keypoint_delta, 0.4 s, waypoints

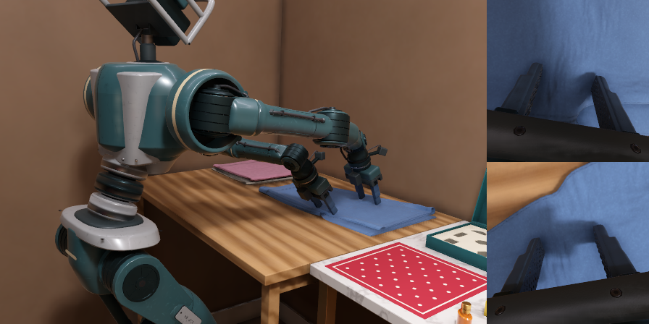R 408 447 1448, 35 91 24, 55 1 -84, 56. L 252 447 1348, 51 79 34, 55 0 -84, 55. Base. Camera 1227, 0 23 97, 100 -2 0

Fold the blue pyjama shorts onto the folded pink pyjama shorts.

R501502500503500494494500507 L500504501495500508506500491 B500500500
